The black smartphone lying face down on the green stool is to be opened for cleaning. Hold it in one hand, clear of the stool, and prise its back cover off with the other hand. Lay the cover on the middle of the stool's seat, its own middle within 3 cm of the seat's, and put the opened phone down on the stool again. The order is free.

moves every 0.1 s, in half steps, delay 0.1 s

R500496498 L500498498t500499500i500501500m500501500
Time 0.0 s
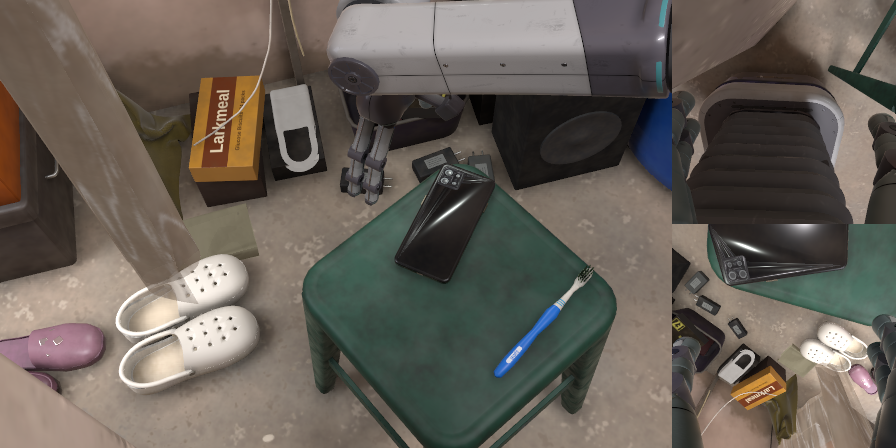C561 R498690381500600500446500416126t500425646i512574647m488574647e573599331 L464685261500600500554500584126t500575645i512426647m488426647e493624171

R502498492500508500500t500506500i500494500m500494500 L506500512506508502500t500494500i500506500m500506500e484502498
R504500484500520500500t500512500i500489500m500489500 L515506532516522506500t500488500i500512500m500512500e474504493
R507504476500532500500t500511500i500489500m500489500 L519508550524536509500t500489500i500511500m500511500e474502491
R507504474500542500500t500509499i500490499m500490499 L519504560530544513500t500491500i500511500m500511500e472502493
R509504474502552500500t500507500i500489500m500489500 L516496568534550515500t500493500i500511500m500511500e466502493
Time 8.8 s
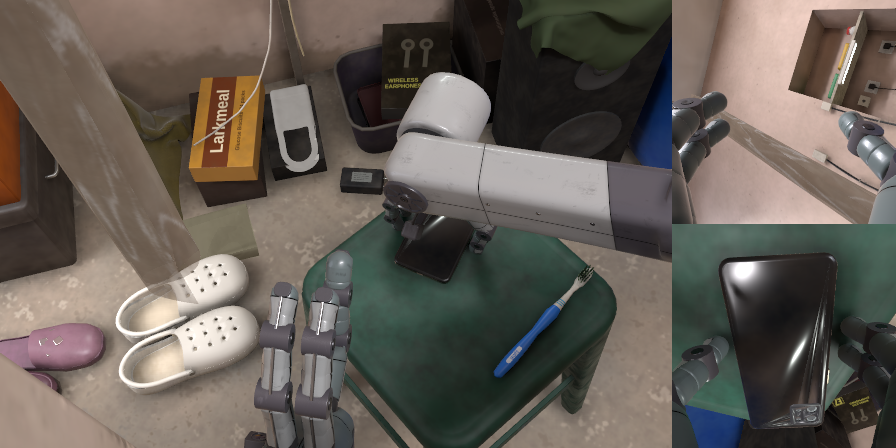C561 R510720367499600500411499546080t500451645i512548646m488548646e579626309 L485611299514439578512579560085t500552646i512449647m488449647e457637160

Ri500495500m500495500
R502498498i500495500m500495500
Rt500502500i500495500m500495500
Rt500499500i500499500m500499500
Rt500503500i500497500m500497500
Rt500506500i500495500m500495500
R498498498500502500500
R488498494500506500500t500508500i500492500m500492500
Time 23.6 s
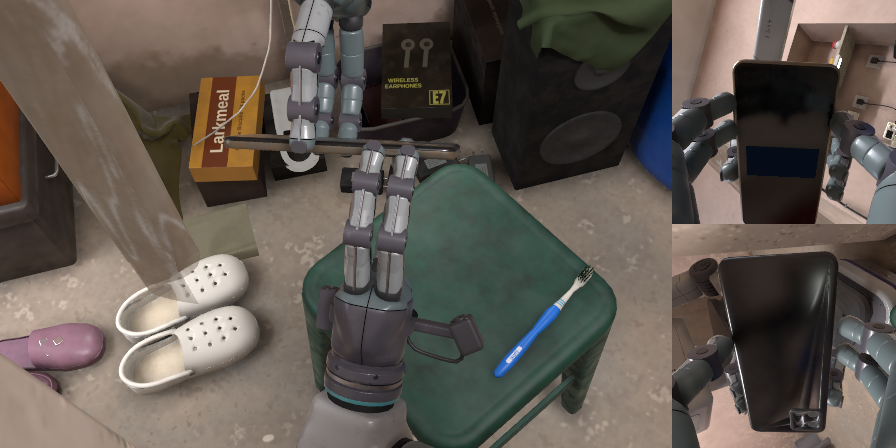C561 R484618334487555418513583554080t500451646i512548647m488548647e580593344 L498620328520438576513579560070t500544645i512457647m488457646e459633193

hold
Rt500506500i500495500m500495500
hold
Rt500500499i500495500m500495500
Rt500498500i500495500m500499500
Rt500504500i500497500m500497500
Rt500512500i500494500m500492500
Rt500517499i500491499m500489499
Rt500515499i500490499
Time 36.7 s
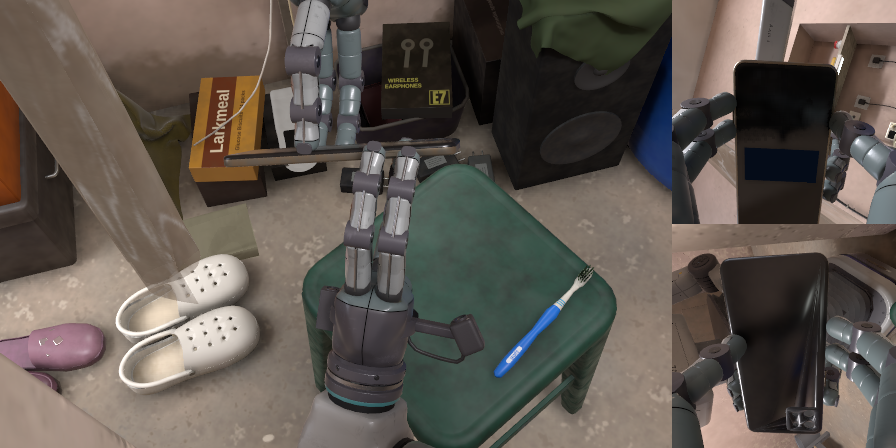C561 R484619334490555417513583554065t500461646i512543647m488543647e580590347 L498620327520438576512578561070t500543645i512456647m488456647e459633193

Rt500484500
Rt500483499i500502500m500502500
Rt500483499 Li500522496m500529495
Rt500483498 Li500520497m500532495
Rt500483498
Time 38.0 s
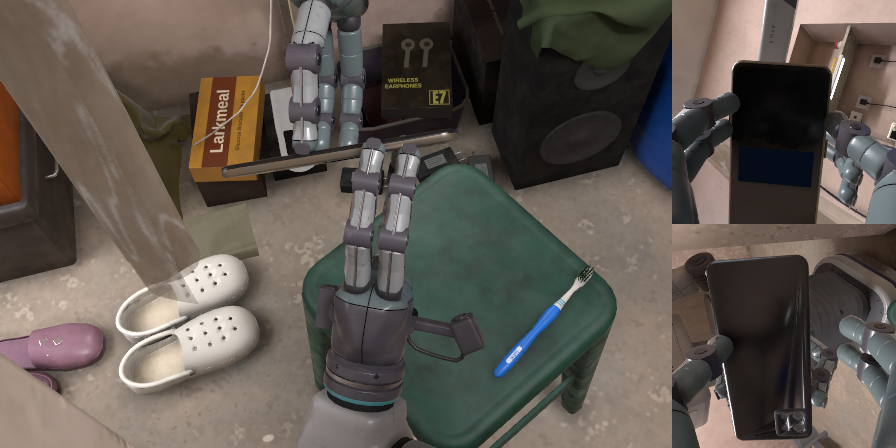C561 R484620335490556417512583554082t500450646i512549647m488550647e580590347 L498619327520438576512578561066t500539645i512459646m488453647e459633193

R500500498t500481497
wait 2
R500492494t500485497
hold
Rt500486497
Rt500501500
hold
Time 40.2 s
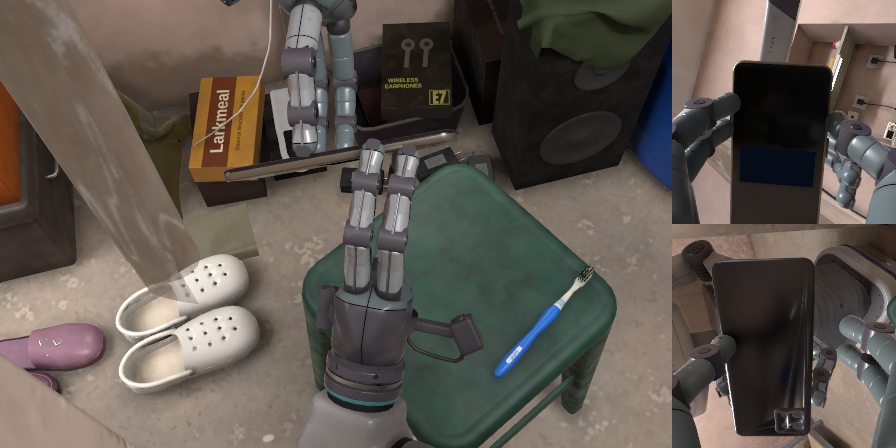C561 R483620335497555416509584554078t500454646i512549647m488550647e575591348 L498620328520438576512579561066t500540645i512460646m488454647e459633193

Rt500498500
hold
R500496498
R500496498498496498500
R498496498498490496500e476502507
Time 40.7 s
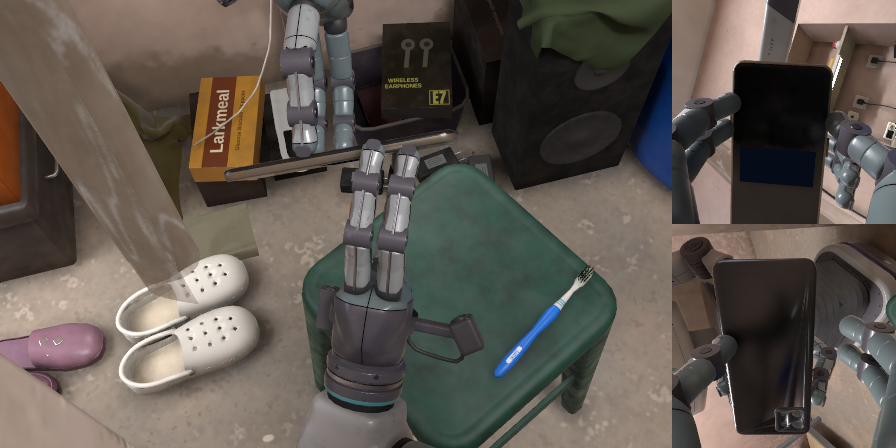C561 R483620335499554416509584554078t500455646i512549647m488550647e574592348 L498620328520438576512579560066t500540645i512460646m488454647e459633193

R496496498498488496500t500498500
R498494500500490496500e474498507
R500496498500494498500t500498500
hold
Lm500530495
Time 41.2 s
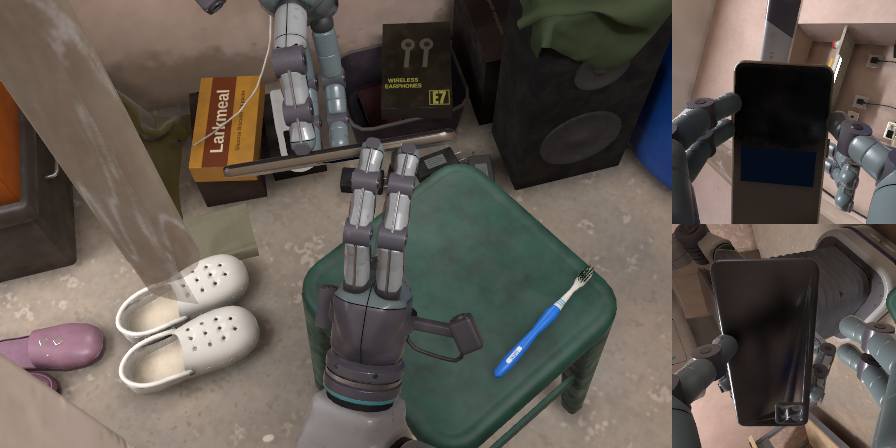C561 R483620335506553416507584554078t500455646i512549647m488550647e569591350 L498620328520439576512579560066t500541645i512460646m488454647e459633193

hold
hold
R502494500500500498500e496494506
Re498488508
R502492500500502498500
Re498488506
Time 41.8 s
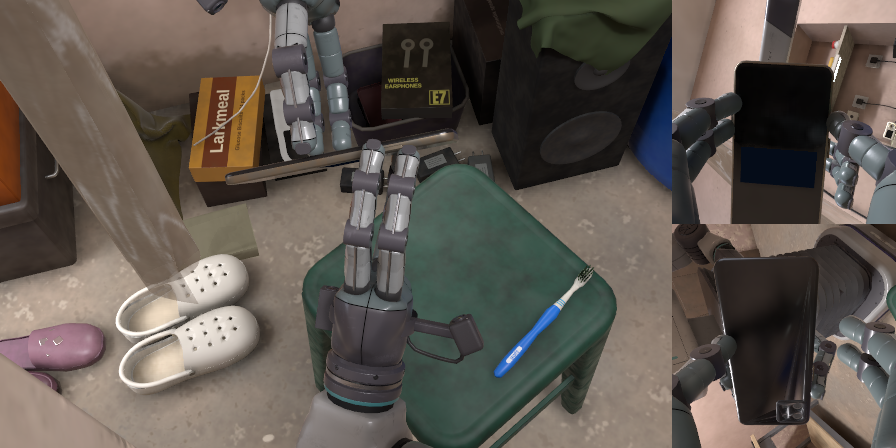C561 R483620335506553416509584554079t500453646i512549647m488550647e570589351 L498620328520439576512579560066t500541645i512461646m488455647e459633193

hold
hold
hold
R500494494500498496500t500495500i500501500m500501500
R498490492502496492500e484496506
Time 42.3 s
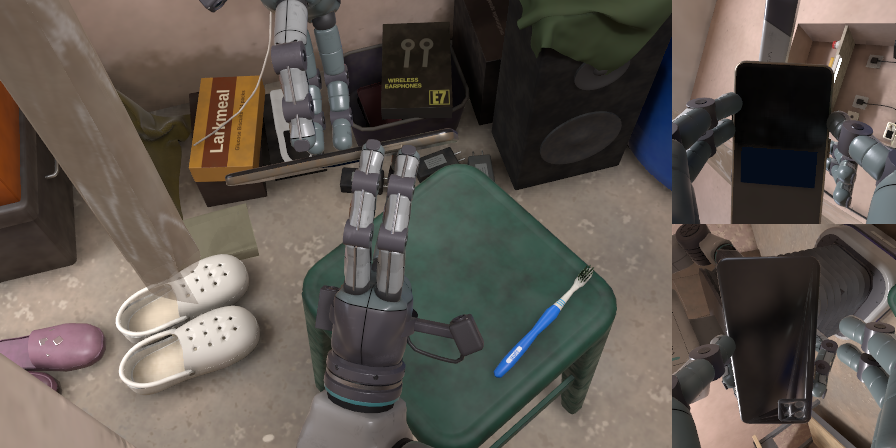C561 R483620335507553416510584554080t500453646i512549647m488550647e569587351 L498620328520438576513579560066t500541645i512461646m488455647e459633193

R496488490502496492500e484490508
R498490490502496492500e486494506
R500498488
R502502484
R504504484
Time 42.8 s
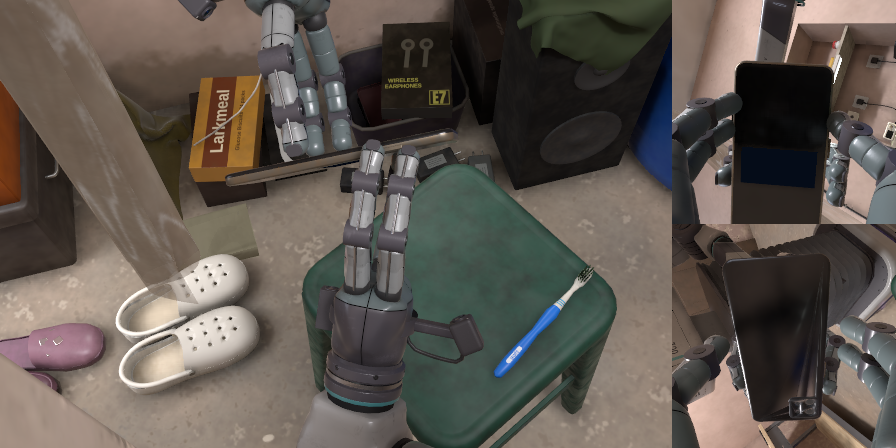C561 R483619333513554417513582555085t500449646i512550647m488550647e568586353 L498620328520438576513579560066t500541645i512461646m488455647e459633193

R504504488
R502502490
R500500492
hold
hold
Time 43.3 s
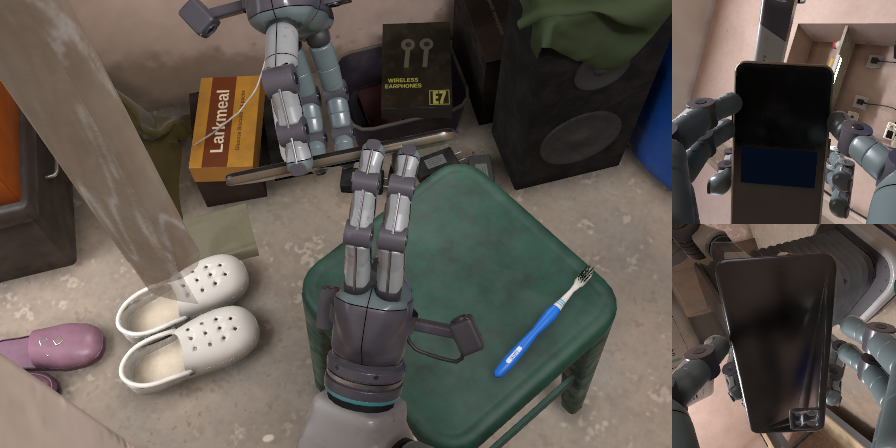C561 R483620331513554417513582555085t500449646i512550647m488550647e568586352 L498620328520438576513579560066t500541645i512461646m488455647e459633193

hold
R502496496
R502496494
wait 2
R502498498
hold
Rt500504500i500498500m500497500
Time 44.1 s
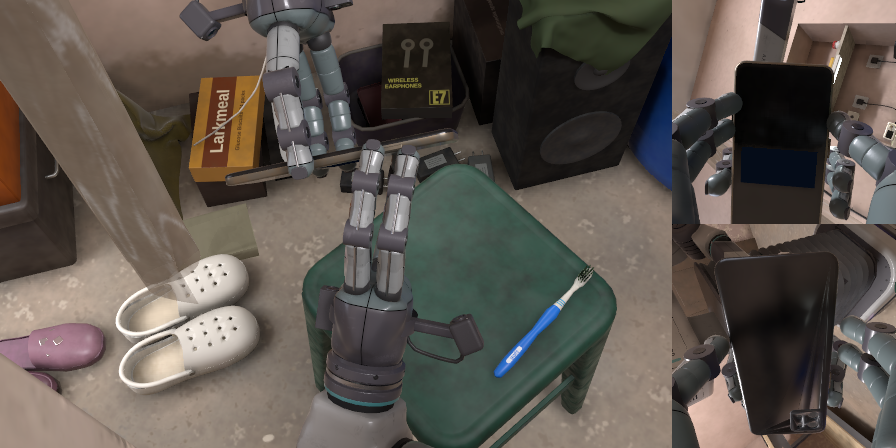C561 R483620331513554417513582555085t500449646i512550647m488550647e569586352 L498620328520438576513579560066t500541645i512461646m488455647e459633193

Rt500510500i500492500m500492500
Rt500512500i500488500m500488500
Rt500497500i500488500m500488500 Lt500474495i500518497m500528494
Rt500502500i500498500m500498500
Rt500513499i500494500m500494500
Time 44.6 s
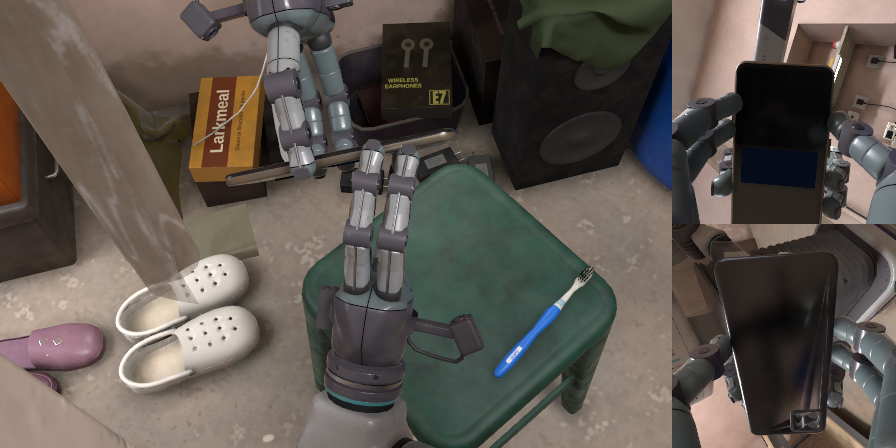C561 R483620331513554417513582555073t500451646i512542647m488542647e569586352 L498620328520438576513579561066t500542645i512461646m488455647e459633193

Rt500524497i500489499m500489499
Ri500487499m500486499
Rt500524495i500482497m500481497
Rt500524496i500481497
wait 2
Lt500486499i500509499m500514499
Lt500499500i500500501m500500501
Lt500501500i500499500m500499500
L502496498500500500500t500501500i500498500m500499500
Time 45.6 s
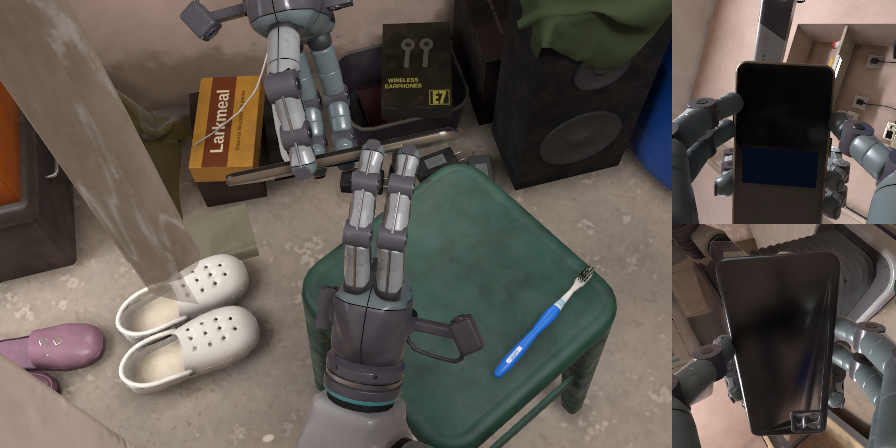C561 R483620330513554417513582555070t500455645i512542647m488542647e569586352 L498620328520438576513579560069t500544645i512461647m488454647e459633193

Lt500501500i500497500m500498500
Lt500502500i500496500m500498500
Lt500508500i500487500m500492500
Lt500509500i500486500m500494500
Lt500505500i500491500m500497500
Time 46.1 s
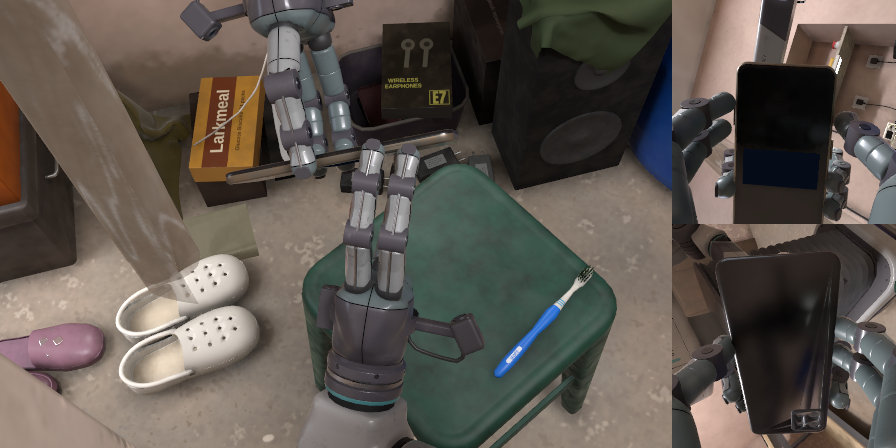C561 R483620331513554417513582555070t500455645i512542647m488543647e569586352 L498620328520439576513579560086t500552646i512450647m488448647e459633193

Lt500501500i500498500m500501500
Lt500499500i500502500
hold
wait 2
R502494500502506504500
R502490504504512508500
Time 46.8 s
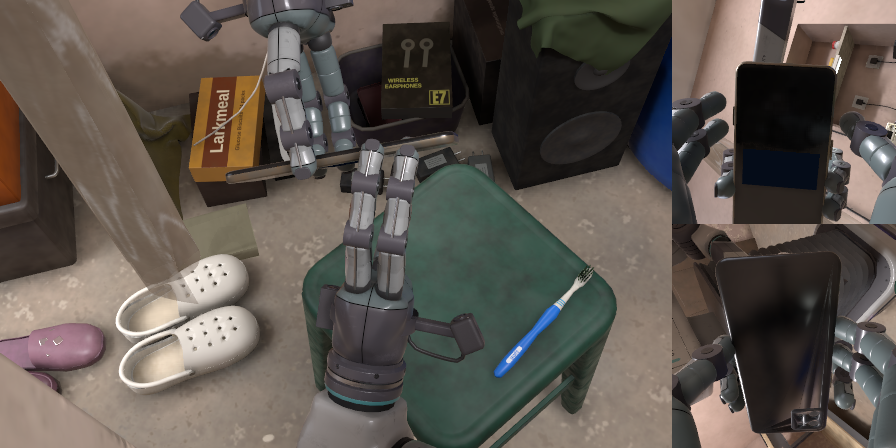C561 R483620331510554417513582555070t500455645i512542647m488543647e570585352 L498620328520439576513579560086t500552645i512449647m488448647e459633193

R506488508508516512500 L500496496
R506488508510520516500
R506488508510524516500
R508488508508522514500
R506490506506516512500
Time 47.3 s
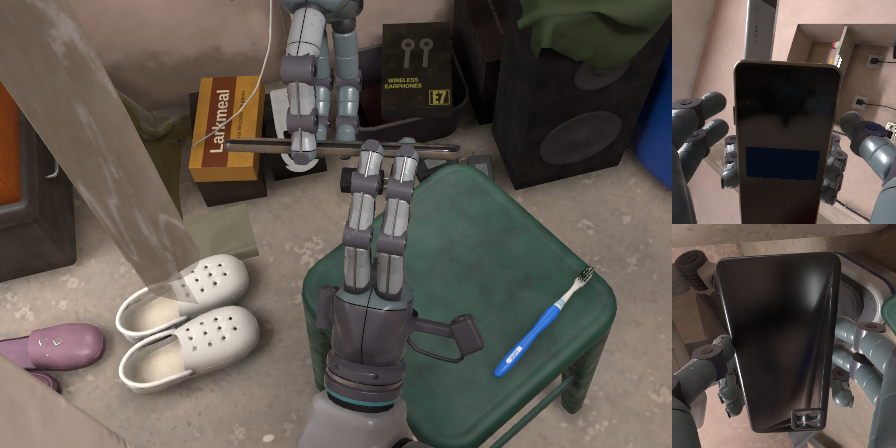C561 R484618334488560421513580559070t500455645i512542647m488543647e583569352 L498620328520439576513579560086t500552645i512449647m488448647e459633193

R504492502504510508500
R502494500
R500496500500502500500
R500496498
hold
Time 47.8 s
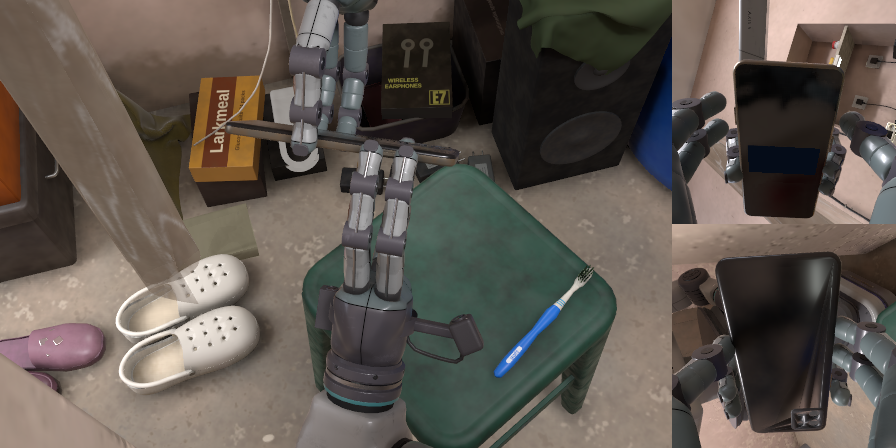C561 R484618334481561423513579560070t500455645i512542647m488542647e586563352 L498620328520439576513579560086t500552645i512449647m488448647e459633193

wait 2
Lt500496500i500505500m500504500
L502496500t500490500i500510500m500510500
Lt500490500i500511500m500510500
Lt500492500i500511500m500511500
Lt500501500i500503499m500502499
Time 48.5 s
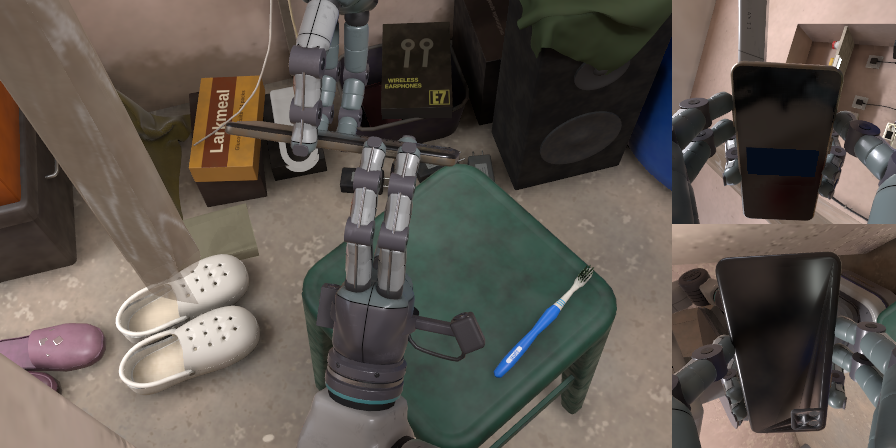C561 R484618334482561423513579560070t500456645i512542647m488543647e586563352 L498620328520439576513579560072t500546646i512457647m488456647e459633194

Lt500488499i500511499m500510499
Lt500475496i500519497m500518497
Lt500470495i500522497m500521497
Lt500468493i500526495m500525495
Li500527495
hold
Lm500525496
Rt500518498i500486499m500486499
Rt500506500i500495500m500495500
Rt500499500i500501500m500501500
Rt500499500i500501500m500501500
Rt500498500i500501500m500501500
Rt500498500i500502500m500502500
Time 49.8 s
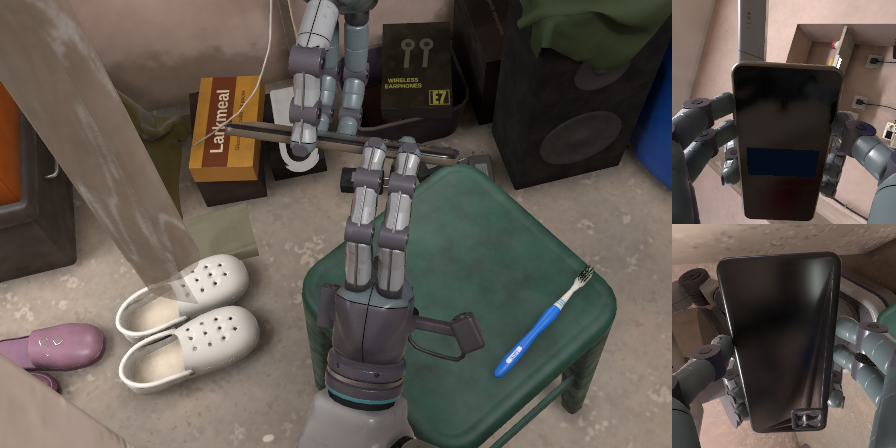C561 R484618334482561423513579560075t500453646i512545647m488545647e586563352 L498620328520439576513579560069t500544645i512458646m488458646e459633194

Rt500496500i500503500m500503500
Rt500497500i500503500m500503500
hold
hold
hold
L500496498
